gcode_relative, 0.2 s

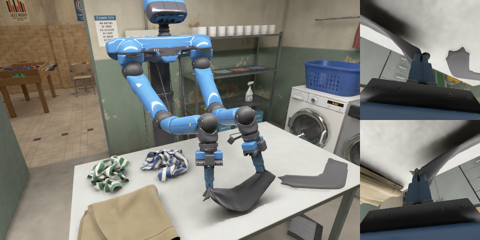R 754 -102 960, 36 -16 -92, 41 91 1, 3. L 754 132 959, 36 16 -92, -41 91 0, 4. Base. Camera 1282 -418 1476, -86 34 -39, 38 92 -3

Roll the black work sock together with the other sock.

T1 G91 G1 X-2.3 Y0.9 Z23.3 A-1.7 B-3.3 C1.0 S0.0
T2 G91 G1 X-2.2 Y-0.7 Z23.4 A1.4 B-3.1 C-1.0 S1.9
